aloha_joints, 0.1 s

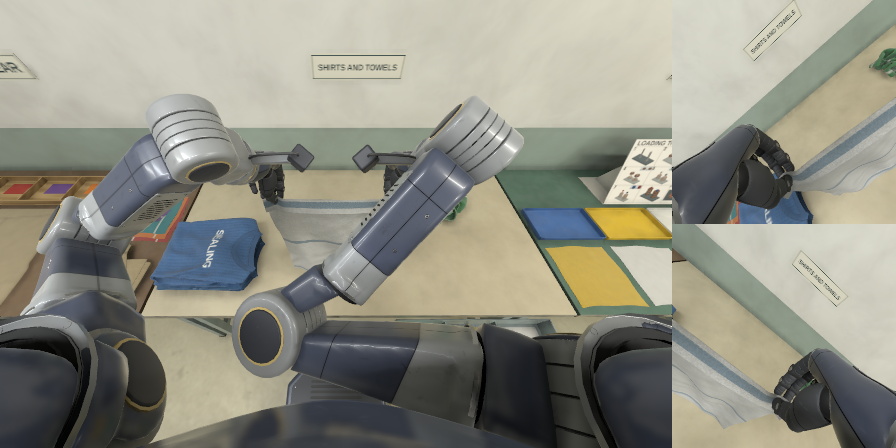R joints -70 77 57 122 -67 -99 -43, 422 -115 1304, 0 0 -100, 100 6 0, 0, tips 17 40 123, 21 57 126, 4 54 125, -13 50 122, -28 52 109. L joints 37 78 -58 123 58 -112 63, 421 126 1304, 0 0 -100, -100 5 0, 0, tips 12 -41 122, 21 -55 125, 4 -56 125, -12 -51 122, -28 -53 109. Torso joints 800. Base. Head 0 54. Camera 106 2 1651, 58 0 -81, 0 -100 0
[0.638, 1.366, -1.004, 2.143, 1.005, -1.955, 1.099, 0.00, 0.012, -0.041, 0.122, 0.021, -0.055, 0.125, 0.004, -0.056, 0.125, -0.012, -0.051, 0.122, -0.028, -0.053, 0.109, -1.216, 1.350, 0.998, 2.138, -1.167, -1.730, -0.747, 0.00, 0.017, 0.040, 0.123, 0.021, 0.057, 0.126, 0.004, 0.054, 0.125, -0.013, 0.050, 0.122, -0.028, 0.052, 0.109, 0.800, 0.000, 0.000, 0.000, 0.000, 0.950]

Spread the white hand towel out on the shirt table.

[0.637, 1.366, -1.005, 2.139, 1.004, -1.953, 1.097, 0.00, 0.017, -0.054, 0.118, 0.021, -0.046, 0.121, 0.004, -0.053, 0.123, -0.012, -0.052, 0.122, -0.028, -0.053, 0.109, -1.213, 1.350, 1.000, 2.135, -1.166, -1.729, -0.748, 0.00, 0.017, 0.055, 0.117, 0.020, 0.046, 0.122, 0.004, 0.049, 0.123, -0.013, 0.050, 0.122, -0.028, 0.052, 0.109, 0.800, 0.000, 0.000, 0.000, 0.002, 0.950]
